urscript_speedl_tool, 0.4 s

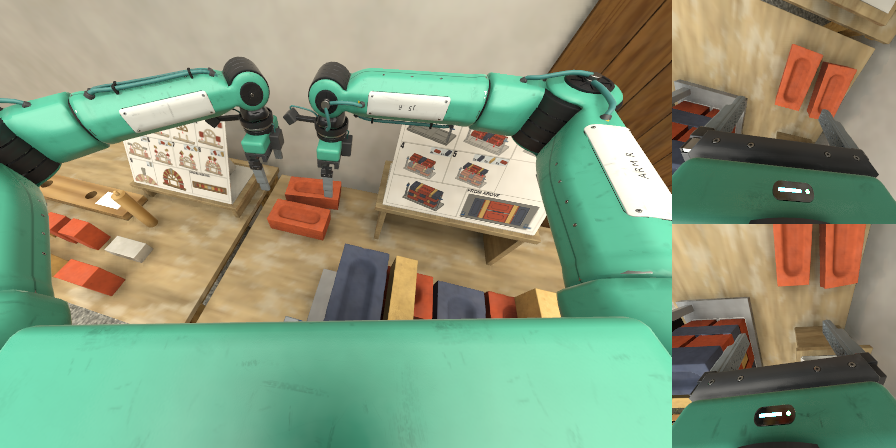R -10 410 427, -1 100 0, 14 0 99, 110. L -169 411 450, 0 100 0, 14 0 99, 110. Base. Head -1 56. Camera 735, 0 83 56, 100 0 0

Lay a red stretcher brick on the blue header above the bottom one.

speedl(in_tool([0.021, 0.128, 0.132, 0.00, 0.00, 0.00]), a=5) # right
rq_move(0) # right
speedl(in_tool([0.019, 0.129, 0.132, 0.00, 0.00, 0.00]), a=5) # left
rq_move(0) # left
set_base([0.000, 0.000, 0.000])
set_head([0.00, 0.00])
